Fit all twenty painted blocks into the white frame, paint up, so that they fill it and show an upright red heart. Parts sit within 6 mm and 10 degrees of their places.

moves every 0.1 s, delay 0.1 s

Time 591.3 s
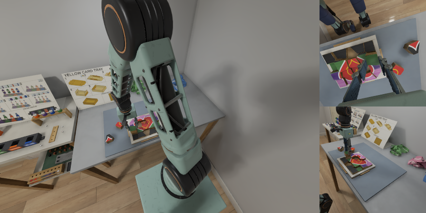C549 R456656339500600500406499466041e492515304

hold
hold
hold
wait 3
R501502501
R501504501
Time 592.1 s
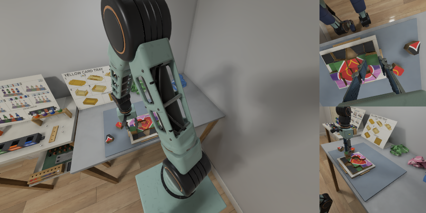C549 R456657339499600500406499466041e492515305

R500505500
R499505500
R500506501
R501506502
R502506502
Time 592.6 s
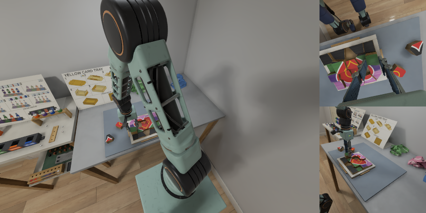C549 R456660340499600500406499466041e491516306

R501506500
R500507499
R500505499
R500503500
hold
